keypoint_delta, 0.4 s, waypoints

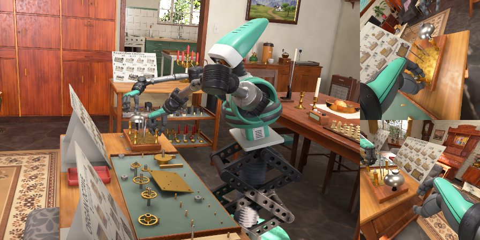R -228 498 1861, 12 85 -51, -63 -33 -70, 36, tips 15 21 124, 24 72 125, 7 72 126, -10 41 66, -21 40 59. L -69 514 1557, -3 100 -1, 88 2 -47, 10, tips 14 -33 124, 24 -58 125, 6 -59 125, -11 -43 56, -22 -41 51. Base. Camera 595, 2 27 96, 100 -8 0

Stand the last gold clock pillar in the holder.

R500500500497499497503501503t500500500m500500500l499500499 L501500500505501496493500503t500504500i500496500m500496500r500500500l501500500 B500500500
